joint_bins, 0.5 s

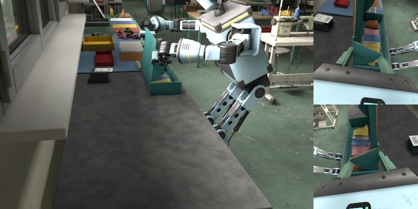R joints 102 58 -69 92 130 -69 -71, 538 -217 198, 1 82 -58, 99 5 10, 71. L joints 117 59 -90 88 141 -66 -80, 547 225 197, 0 -82 -58, -99 7 -10, 71. Torso joints 394. Base. Camera 893 1990 710, -17 -90 -40, -98 18 2

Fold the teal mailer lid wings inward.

121 139 130 148 118 156 132 149 124 140 129 149 119 157 131 149 128 128 128 128
